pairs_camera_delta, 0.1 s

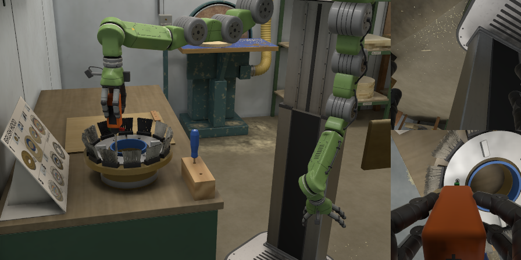R -263 -60 1363, -4 94 34, 8 -34 94, 35, tips 18 -25 146, 18 26 146, -18 25 145, -18 -25 146. L 504 354 1647, 36 66 66, -90 6 44, 126, tips 18 74 147, 18 -74 147, -18 -74 147, -18 74 147. Base. Camera 1577, 2 -93 -37

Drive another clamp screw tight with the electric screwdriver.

R: position x=+0 y=+9 z=+5 rotation rx=+0.3 ry=+0.1 rz=-0.3 grip=-15 thumb thumb_x=+0 thumb_y=+33 thumb_z=-14 index index_x=+1 index_y=-44 index_z=-23 middle middle_x=+1 middle_y=-43 middle_z=-24 ring ring_x=+1 ring_y=+42 ring_z=-22 | L: position x=-1 y=+0 z=+0 rotation rx=+0.1 ry=+0.0 rz=+0.0 | base forward=+0 left=+0 turn_left=+0.0
